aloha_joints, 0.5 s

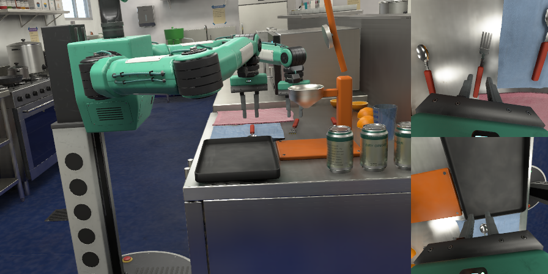R joints 93 42 -86 117 -85 94 -15, 501 -149 117, 0 0 -100, -100 0 0, 26. L joints 91 25 -94 82 91 -86 -46, 665 103 50, 0 0 -100, -98 21 0, 32. Torso joints 587. Base. Camera 490 -1461 408, -10 96 -26, 99 8 -8
[1.589, 0.438, -1.641, 1.428, 1.595, -1.506, -0.797, 0.29, 1.629, 0.728, -1.501, 2.035, -1.490, 1.643, -0.256, 0.24, 0.587, 0.000, 0.000, 0.000]

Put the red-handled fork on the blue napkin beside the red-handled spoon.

[1.548, 0.430, -1.674, 1.416, 1.565, -1.450, -0.802, 0.29, 1.629, 0.728, -1.501, 2.036, -1.491, 1.643, -0.256, 0.24, 0.588, 0.000, 0.000, 0.000]
